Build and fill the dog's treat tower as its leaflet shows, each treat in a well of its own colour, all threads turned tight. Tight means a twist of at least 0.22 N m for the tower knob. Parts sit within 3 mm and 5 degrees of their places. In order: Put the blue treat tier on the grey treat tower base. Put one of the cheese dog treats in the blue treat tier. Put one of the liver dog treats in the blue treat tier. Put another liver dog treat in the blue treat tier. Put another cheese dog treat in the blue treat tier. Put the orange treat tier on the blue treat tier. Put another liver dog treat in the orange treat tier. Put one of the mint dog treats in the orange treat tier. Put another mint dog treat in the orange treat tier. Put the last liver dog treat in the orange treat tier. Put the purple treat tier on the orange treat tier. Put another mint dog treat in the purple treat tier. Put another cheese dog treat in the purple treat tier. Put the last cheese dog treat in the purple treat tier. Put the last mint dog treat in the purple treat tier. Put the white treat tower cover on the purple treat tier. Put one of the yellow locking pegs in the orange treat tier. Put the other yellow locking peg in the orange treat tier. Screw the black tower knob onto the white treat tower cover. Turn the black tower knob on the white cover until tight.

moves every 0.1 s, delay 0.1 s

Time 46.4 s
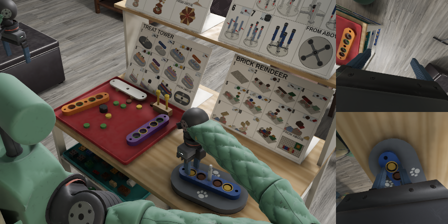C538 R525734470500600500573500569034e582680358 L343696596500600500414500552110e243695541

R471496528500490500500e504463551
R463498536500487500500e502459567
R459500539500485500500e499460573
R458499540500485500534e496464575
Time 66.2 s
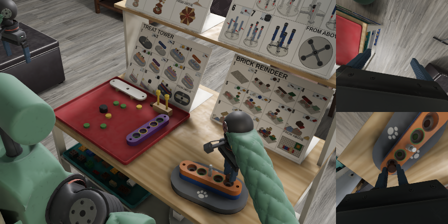C538 R555726453500600500461500592025e574702333 L343696596500600500414500552110e243695542

R500513499500500500510
R500507499
R499502499
hold
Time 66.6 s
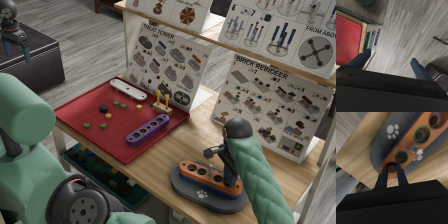C538 R555731453500600500461500592030e573704332 L343696595500600500414500552110e243695541

R499497499
R500488499
R498477501
R492464506
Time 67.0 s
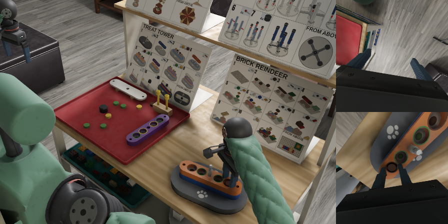C538 R555730453500600500461500592035e574703332 L343696595500600500414500552110e243695541

R483457512500501500500
R472462520500502500500e514467534
R463474527500502500500
R457485532500503500500
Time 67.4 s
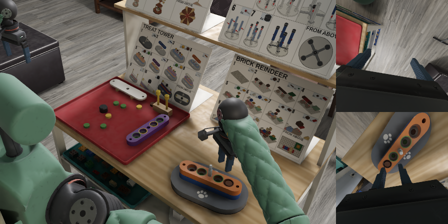C538 R549715459500600500462500593035e578695341 L343696595499600500414500552110e243695541

R455496533500503500500
R454503534500502500500e511463551
R455507533500502501500e508464552
R456509532501503501500e505467554
